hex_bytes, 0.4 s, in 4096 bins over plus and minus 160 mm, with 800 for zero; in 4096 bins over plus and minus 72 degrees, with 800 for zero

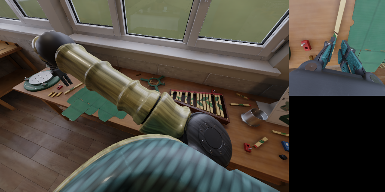R -633 574 641, 1 100 -1, 76 -2 -64, 19. Base. Head -46 49. Camera 1395, 0 76 65, 100 0 0

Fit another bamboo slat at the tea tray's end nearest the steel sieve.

7B978D9B87FF7FD7ACD53800800800800800
